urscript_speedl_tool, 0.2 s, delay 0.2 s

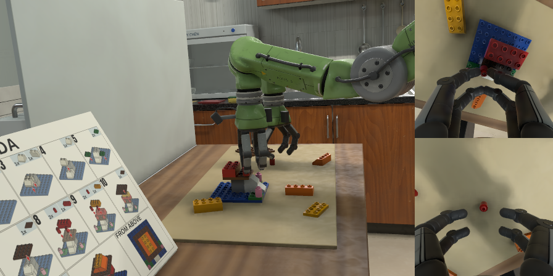R 175 327 1259, 0 100 0, 83 0 56, 51, tips 18 -34 133, 18 34 133, -18 34 133, -18 -33 133. L 86 284 1011, 0 100 0, -6 0 100, 9, tips 19 12 145, 18 -13 145, -18 -4 142, -18 5 142. Base. Camera 366, -2 20 98, 100 8 0

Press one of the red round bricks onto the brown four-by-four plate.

speedl(in_tool([0.000, 0.000, 0.000, 0.00, 0.00, 0.00]), a=5) # right
rq_move(151) # right
set_thumb([0.000, 0.000, 0.000]) # right
set_index([0.000, 0.000, 0.000]) # right
set_middle([0.000, 0.000, 0.000]) # right
set_ring([0.000, 0.000, 0.000]) # right
speedl(in_tool([-0.002, 0.004, -0.002, 0.00, 0.00, 0.00]), a=5) # left
rq_move(255) # left
set_thumb([0.000, 0.000, 0.000]) # left
set_index([0.000, 0.000, 0.000]) # left
set_middle([0.000, 0.000, 0.000]) # left
set_ring([0.000, 0.000, 0.000]) # left
set_base([0.000, 0.000, 0.00])
